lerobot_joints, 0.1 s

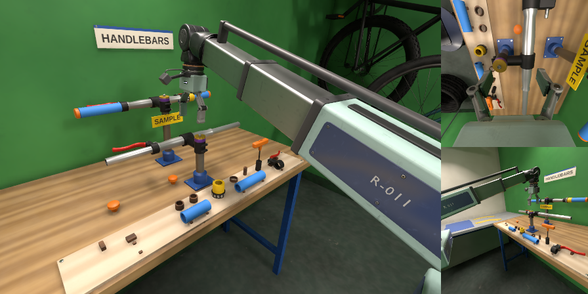R joints 8 106 148 148 4 -106 83, 771 -90 1028, 1 6 -100, 100 0 1, 82. Torso joints 553. Base. Camera 212 314 1242, 65 -63 -42, -68 -73 3
{"j1.pos": 8.3, "j2.pos": 106.3, "j3.pos": 148.2, "j4.pos": 148.2, "j5.pos": 3.9, "j6.pos": -106.2, "j7.pos": 82.8, "grip.pos": 86, "t1.pos": 553.3, "forward.pos": 0.0, "left.pos": 0.0, "turn_left.pos": 0.0}

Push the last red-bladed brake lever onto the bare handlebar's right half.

{"j1.pos": 15.0, "j2.pos": 106.3, "j3.pos": 141.5, "j4.pos": 141.6, "j5.pos": 9.2, "j6.pos": -108.4, "j7.pos": 77.8, "grip.pos": 86, "t1.pos": 553.3, "forward.pos": 0.0, "left.pos": 0.0, "turn_left.pos": 0.0}
